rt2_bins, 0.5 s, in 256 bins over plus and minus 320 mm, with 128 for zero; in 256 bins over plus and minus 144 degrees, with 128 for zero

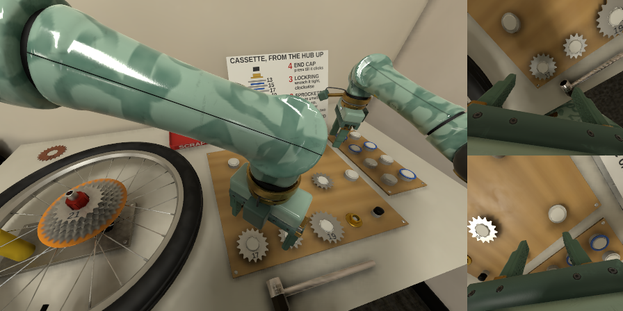R 576 -471 86, 1 1 -100, 87 -50 0, 60. L 337 -106 124, 0 1 -100, -77 -64 -1, 98. Base. Head -14 43. Camera 205 -20 443, 71 -18 -68, -25 -97 0

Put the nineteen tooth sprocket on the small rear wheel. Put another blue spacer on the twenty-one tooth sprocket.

0 128 128 128 128 128 128 117 128 128 128 128 128 128 28 128 82 128 128 128
